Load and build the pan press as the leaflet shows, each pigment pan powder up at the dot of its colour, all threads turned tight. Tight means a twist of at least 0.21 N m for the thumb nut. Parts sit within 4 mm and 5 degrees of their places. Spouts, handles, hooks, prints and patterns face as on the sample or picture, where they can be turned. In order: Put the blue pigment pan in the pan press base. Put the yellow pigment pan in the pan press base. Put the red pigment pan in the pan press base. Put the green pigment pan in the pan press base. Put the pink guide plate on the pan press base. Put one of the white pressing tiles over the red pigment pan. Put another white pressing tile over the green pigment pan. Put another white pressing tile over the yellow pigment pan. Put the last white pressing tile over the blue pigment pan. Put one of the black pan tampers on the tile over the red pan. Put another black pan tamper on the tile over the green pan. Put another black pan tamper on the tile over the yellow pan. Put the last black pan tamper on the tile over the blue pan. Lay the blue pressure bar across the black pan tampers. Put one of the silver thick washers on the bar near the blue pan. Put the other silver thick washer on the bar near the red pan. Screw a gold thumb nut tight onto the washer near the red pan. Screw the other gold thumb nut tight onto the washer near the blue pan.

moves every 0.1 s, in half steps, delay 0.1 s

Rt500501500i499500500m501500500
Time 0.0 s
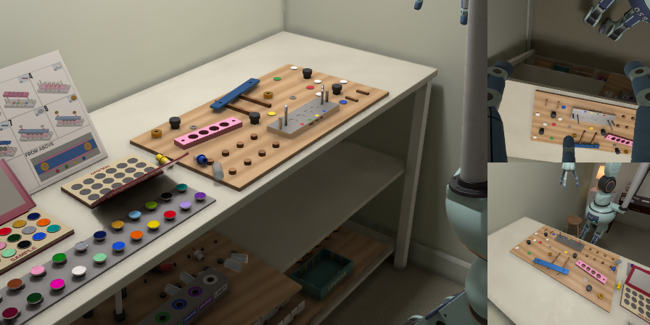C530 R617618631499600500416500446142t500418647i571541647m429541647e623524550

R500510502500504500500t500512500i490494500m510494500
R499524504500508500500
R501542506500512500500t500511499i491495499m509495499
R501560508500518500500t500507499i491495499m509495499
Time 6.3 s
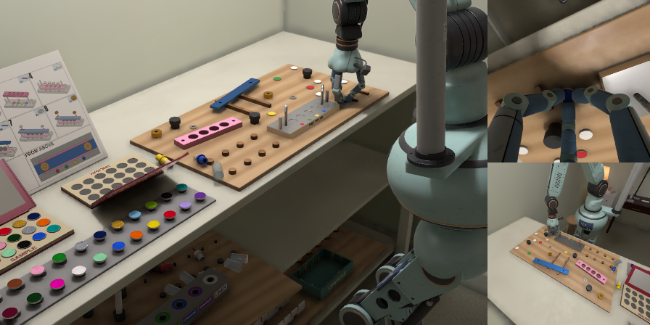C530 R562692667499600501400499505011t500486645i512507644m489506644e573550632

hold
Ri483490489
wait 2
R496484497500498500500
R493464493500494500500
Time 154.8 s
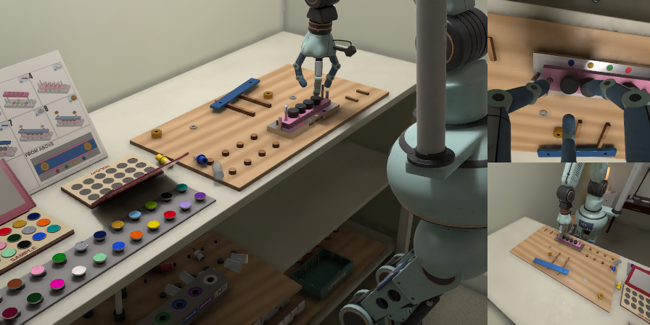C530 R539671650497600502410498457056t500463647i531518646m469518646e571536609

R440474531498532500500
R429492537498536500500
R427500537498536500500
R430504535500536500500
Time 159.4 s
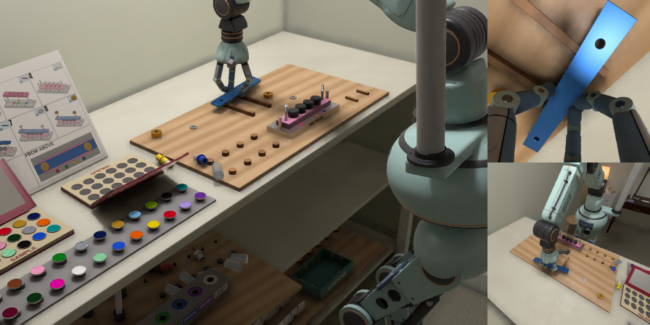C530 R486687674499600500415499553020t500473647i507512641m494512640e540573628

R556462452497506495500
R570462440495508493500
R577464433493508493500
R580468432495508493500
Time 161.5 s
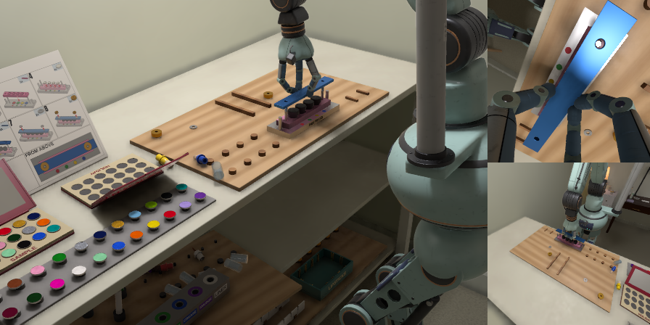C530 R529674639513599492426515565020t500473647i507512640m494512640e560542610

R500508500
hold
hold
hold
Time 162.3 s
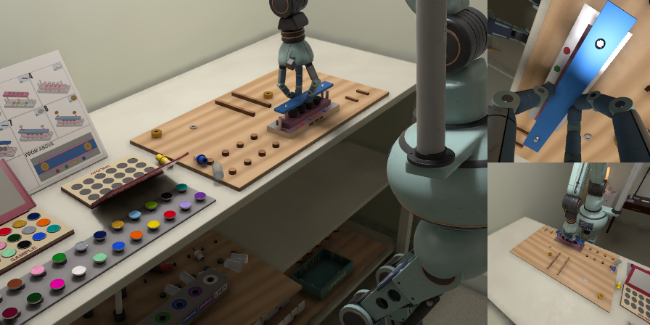C530 R529678639513599492426515565020t500473647i507512640m494512640e558544612

R500514500
R500512500
hold
hold
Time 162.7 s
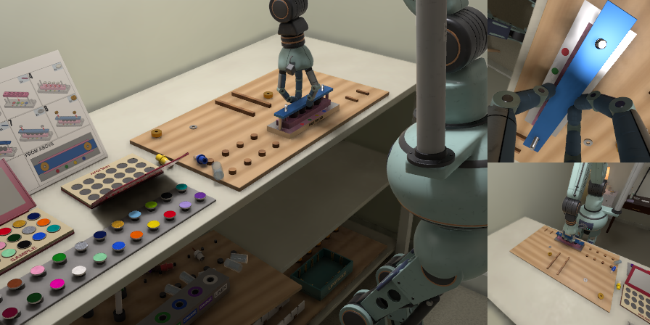C530 R529681639513599492426515565020t500473647i506512640m494512640e557545613

hold
R500500500i486488490m514488490
Rt500521490i492491494m508492494
Rt500506496i507500502m493500502
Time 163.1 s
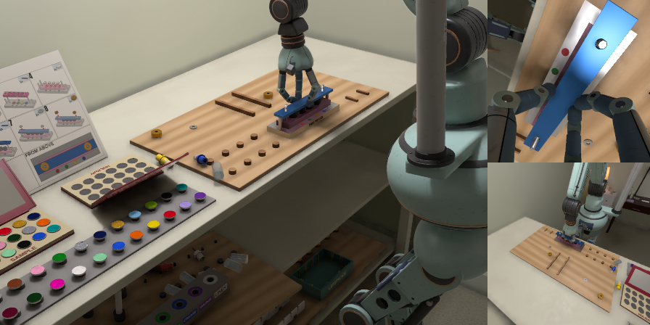C530 R529681639513599492426515565021t500474647i506513640m494513640e557545613

Rt500494500i519507506m481507506
Rt500492500i522508506m478508506
Rt500492500i524508506m478508505
Rt500495500i523504505m488500502
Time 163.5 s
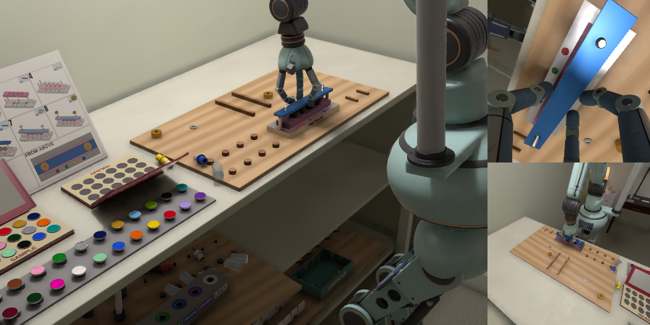C530 R529681639513599492426515565049t500466646i524519646m474520646e557545613

Rt500499500i507498501m495497500
Ri500497500m500496500
Ri496498500
hold
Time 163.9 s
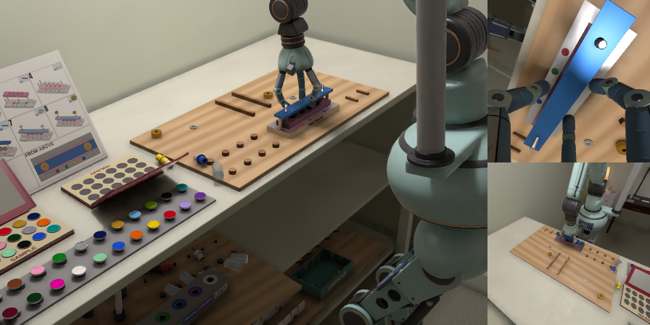C530 R529681639513599492426515565054t500465646i531518647m470517647e557545613

hold
hold
R500494500
R500484500
R500476500
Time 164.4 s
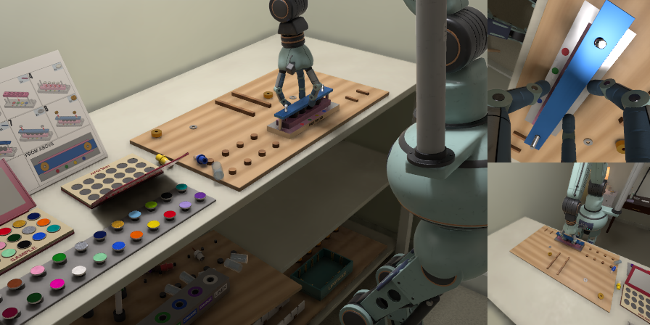C530 R529679639513599492426515565053t500465646i530517647m470517647e558544613

R500472500
R500480500
hold
hold
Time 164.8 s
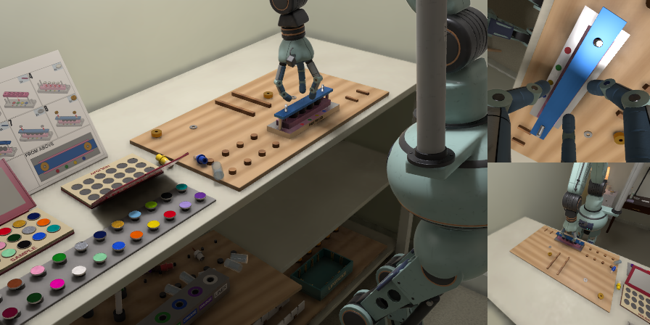C530 R529675639513599492426515565053t500465646i530517647m470517647e560542611

R500494512500496502500t500504501i495497500m504498500
R500488526499494504500t500511501i489494500m510494500
R499490546501492506500t500512500i489494500m510494500
R498496562503490507500t500503499i496498499m504498499
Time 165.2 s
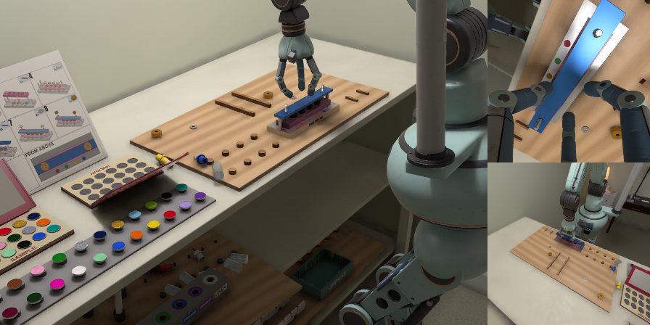C530 R529674643512599493423514563040t500472647i524514647m476514647e561542612

R498504575505488509500t500511496i486492494m514492494
R497510583505486509500t500504499i495497498m505497498
R497516585505486509500t500514495i484491492m515491493
R497520583505486509500t500518492i479488487m520488488
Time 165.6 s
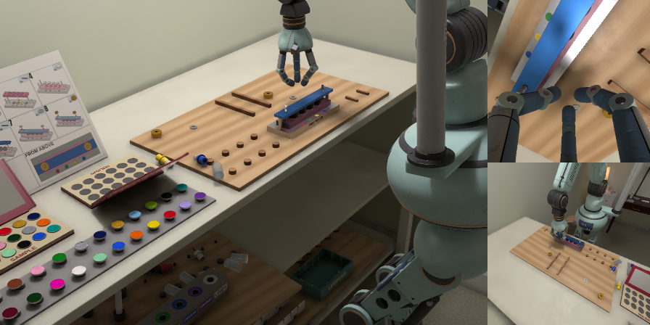C530 R528676662505600496416506554016t500482644i513508643m487508643e561547620

R499524573505486509500t500500501i500500501m499500501
R499526559505488507500t500491505i512507507m489506507
R498522536505492505500m489508507
R499518520503496505500
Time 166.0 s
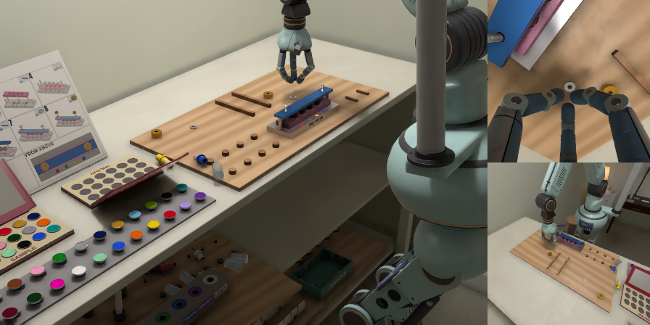C530 R527681675500600499412501547019t500481646i514508645m485508646e560553628

R501510508502498502500
hold
hold
hold
R498518500500492500500
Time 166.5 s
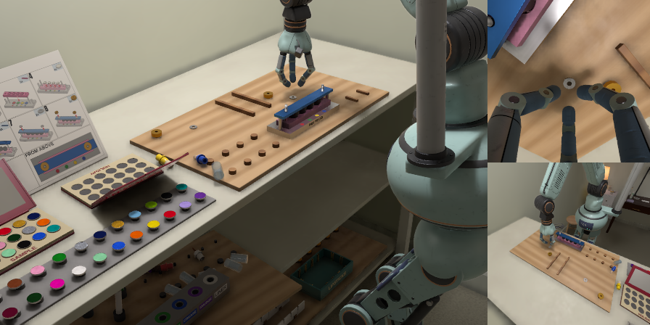C530 R527682676499600500411499546025t500480647i518510647m482510647e560553629

R498536502500482500500
R498542502
R500538500
R500530500
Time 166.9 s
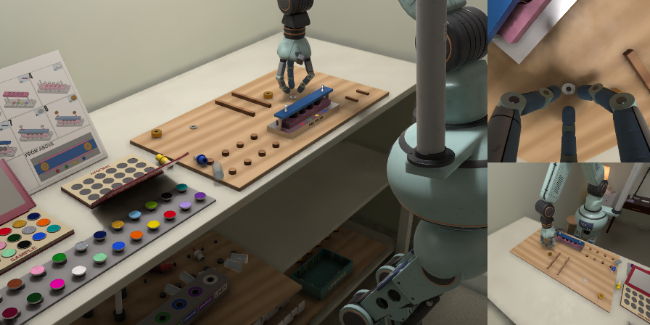C530 R527689676499600500408499539025t500480647i518510647m482510647e558558632

R500518500
R500508500
hold
R500504498500498500500
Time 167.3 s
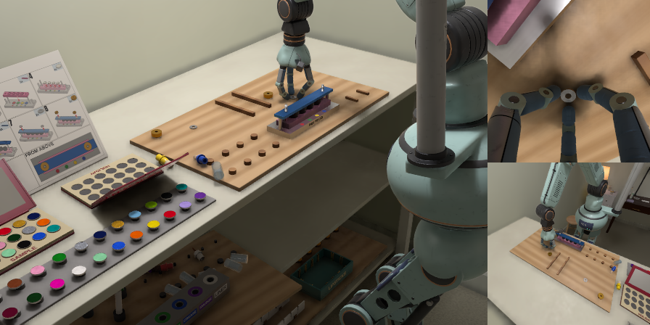C530 R527692676499600500408499539024t500480647i518510646m482510647e557560633

hold
R500504498500500500500t500499500
Rt500505500i496497500m504498500
hold
Rm505498500
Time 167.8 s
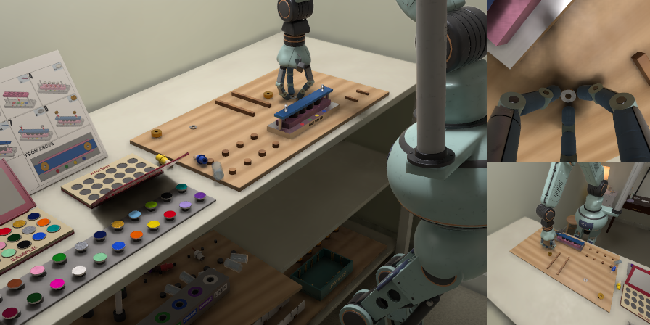C530 R527692676499600501408499539023t500481647i517510647m483510647e557559633

Rt500505500i495497500m505497500
Rt500505500i496498500m505497500
Rt500505500i496498500m506497499
Ri496498500m507497499
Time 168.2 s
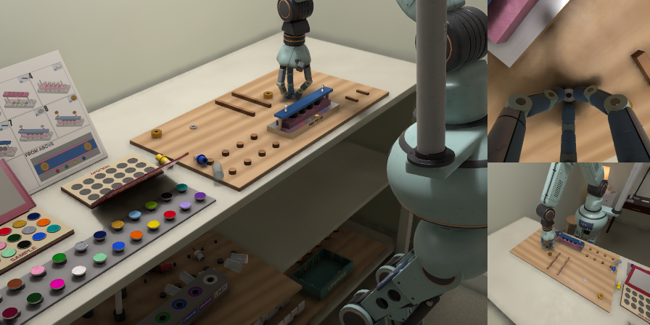C530 R527692677499600501408498539013t500488647i512507647m484508648e557559633

Rt500501499i499499499m504498498
R502506498t500505498i493495497m508496496
Rt500506497i492494495m509495495
Rt500507497i491494495m509495495
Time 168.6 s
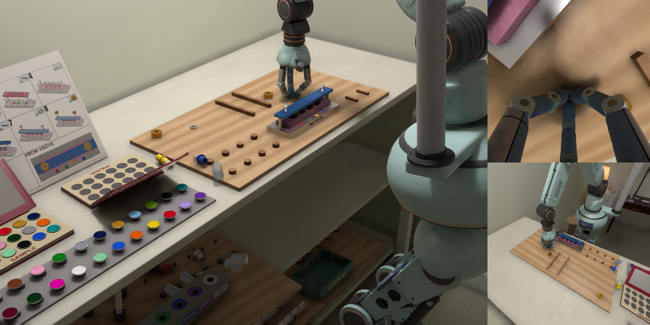C530 R527692676499600501408499538006t500491646i509506646m489506646e557559633

Rt500507497i490494495m510494495
Rt500508496i489493494m511494494
Ri488492493m512493493
Rt500509495i487492492m513492492
hold
Rt500504497i492494495m509495495
Rt500495499i501500498m500500498
Rt500489501i508504500m494503500
Rt500488502i509505501m493504501
Rt500488503i509505502m493505502
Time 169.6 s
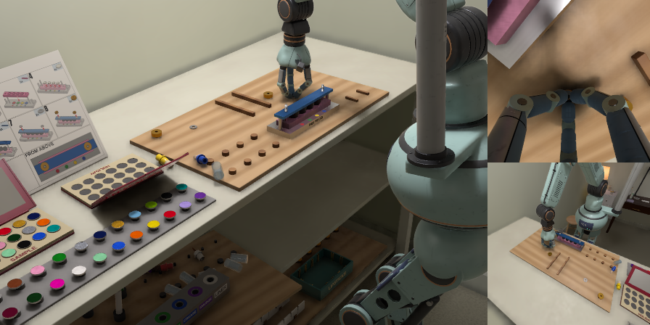C530 R527692676499600500408499539013t500486645i512507645m487507645e557560633

Rt500490502
Ri504502501m496503501
Rt500493501
Rt500495502i503502501
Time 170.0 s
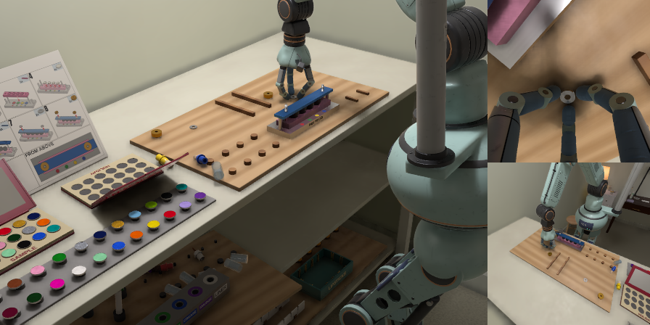C530 R527692676499600501408499539025t500478646i517510646m483510646e557559633

R500502498t500501500i498499499m502499499
R500492498t500507498i492495497m508495497
R500478498t500512495i486492493m514491493
R500460500t500511495i486492493m514492493
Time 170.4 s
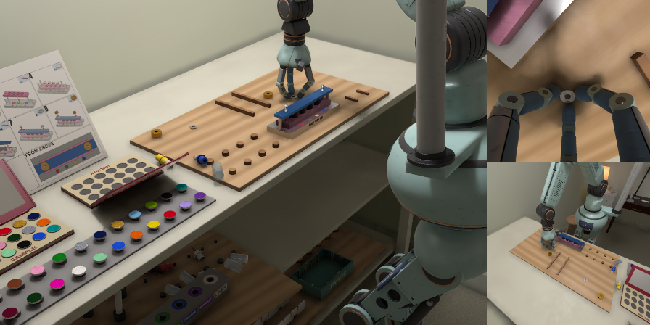C530 R527690676499600500408499539012t500484644i511506644m489507644e558558632

R500452502t500496502i507504503m494504503
R500462500
R500474500
R500488500i505503502m495503502
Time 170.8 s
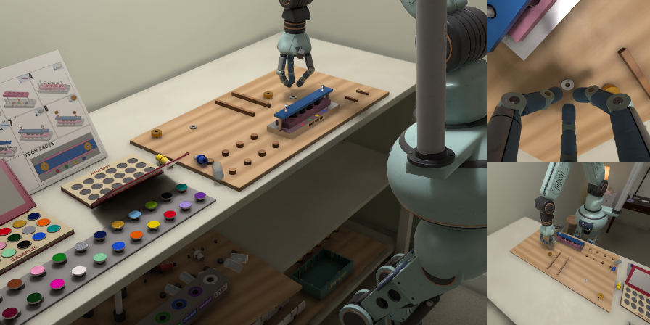C530 R527682676499600500408499539022t500480646i516509646m484509646e560553628

hold
hold
R500510502500490500500
R502520502500480500500
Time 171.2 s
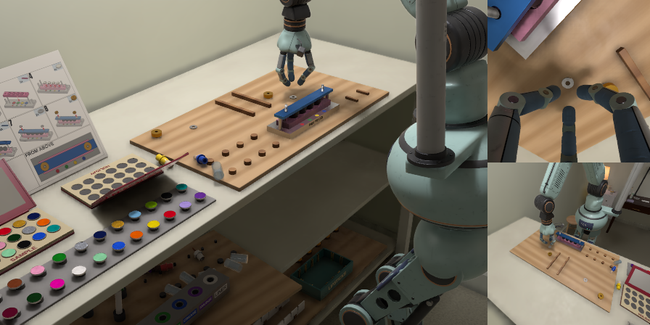C530 R527682676499600500407499536024t500480646i518510646m483510646e560554629

R502524502500478500500
R502524500500478500500
R502532500500486500500
R500536500
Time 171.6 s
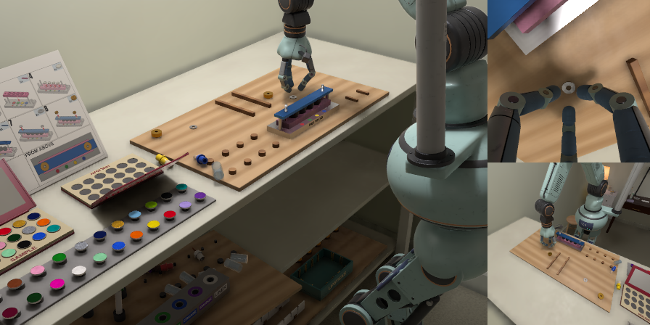C530 R527688676499600500402499522024t500480646i518510646m483510646e559557631

R500530500
R500520500
R500510500
hold
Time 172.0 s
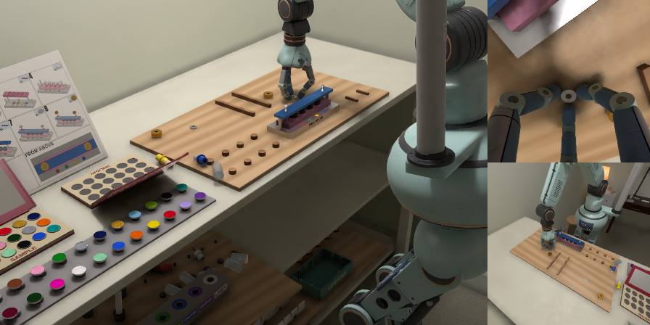C530 R527692677499600500402499522024t500480646i518510646m483510646e557559633

hold
Rt500504500i496498500m504498500
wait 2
Rt500504500i495498500m505497500
Rt500504501i495498500
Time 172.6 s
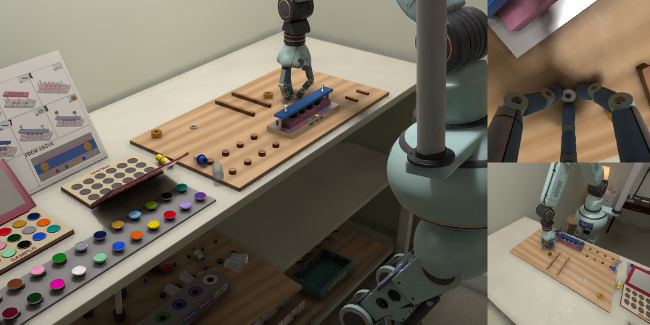C530 R527692677499600500402499522020t500483646i517509647m484509647e557559633

Ri494498500m505498500
Rt500505500i493498499m506497499
Ri493497499m505498499
hold
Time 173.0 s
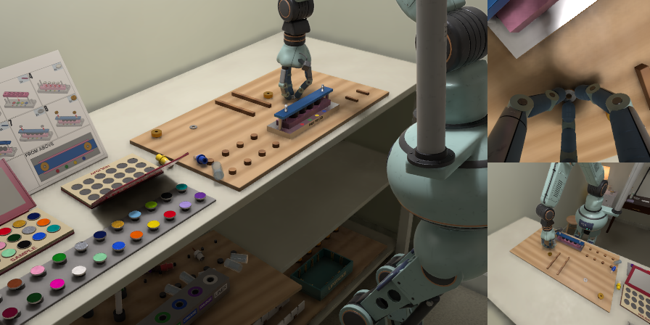C530 R527692676499600500402499522012t500488647i515508648m489506647e557559633

Ri493497499m502499500
Rt500504498i492496496m505497497
Rt500509495i485492492m511493493
Rt500512494i482490490m514491491
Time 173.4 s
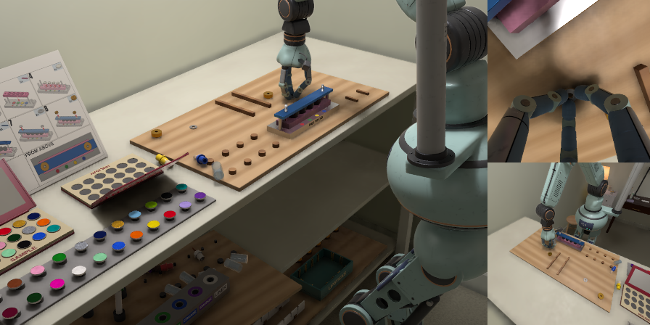C530 R527692676499600500402499522006t500491646i513507647m492505646e557559633

Ri483491490m515491490
Rt500512494
hold
Rt500511494
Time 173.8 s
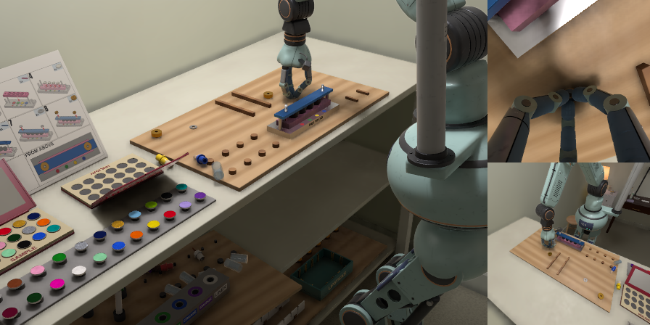C530 R527692677499600500402499522005t500492646i512506646m491504646e557559633

hold
Ri484492491m515492491
R500506500
R500500500
R500494498
R500488498
R500484500t500510495i486492492m514493492
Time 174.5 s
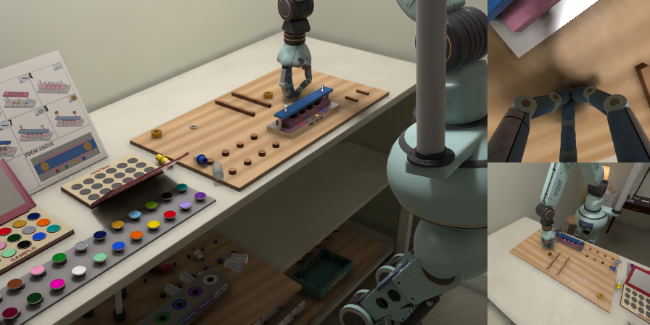C530 R527691676499600500402499522005t500492646i512507646m491504646e558559632

R500482500
R500486500t500509495m513493492
Ri487493492m512494492
Rt500508496i488493493m512494493
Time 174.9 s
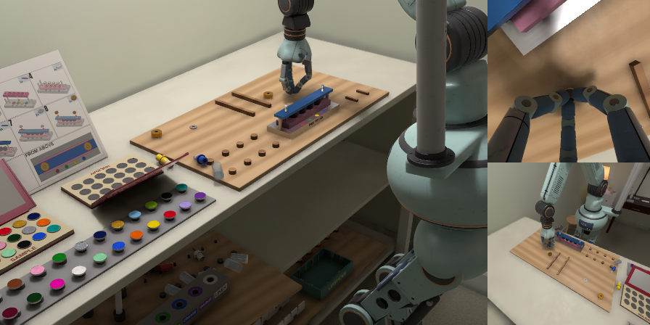C530 R527688676499600500402499522005t500492646i512507647m491504647e559557631

Ri488494494m511494493
hold
R505490497500496500500t500507496i489494494m511495494
R510476489500486500500m510495494
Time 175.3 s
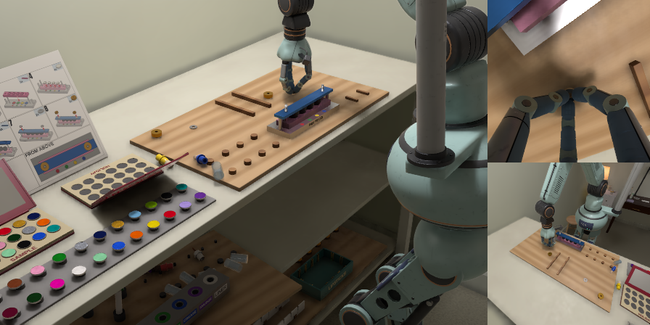C530 R528687676499600500402499521005t500492646i512507647m491504646e559556631

R520462477500476500500i490494494
R533452461500468500500i490495494
R540448452500464500500
R545452446500462498500
